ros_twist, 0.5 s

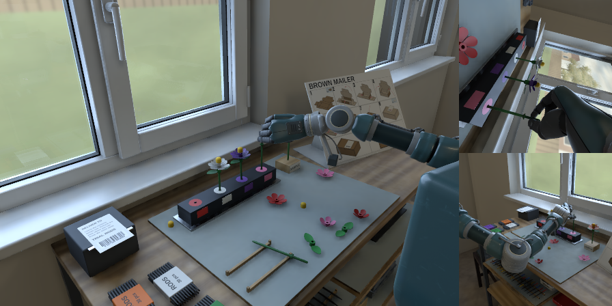R 712 -104 958, 90 13 -41, -9 99 12, 0, tips 15 41 124, 16 57 125, 7 44 65, -10 42 57, -22 41 52. Base. Camera -43 375 1329, 82 -40 -42, -45 -89 -3

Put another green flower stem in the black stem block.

twist: {linear: {x: -0.001, y: 0.000, z: -0.037}, angular: {x: 0.00, y: 0.00, z: 0.00}}
gripper: {position: 0.000}
thumb: {thumb_x: 0.000, thumb_y: -0.017, thumb_z: 0.004}
index: {index_x: -0.001, index_y: 0.016, index_z: 0.005}
middle: {middle_x: 0.000, middle_y: 0.000, middle_z: 0.000}
ring: {ring_x: 0.001, ring_y: 0.000, ring_z: -0.001}
little: {little_x: 0.000, little_y: 0.000, little_z: 0.000}
cmd_vel: {linear: {x: 0.000, y: 0.000}, angular: {z: 0.000}}
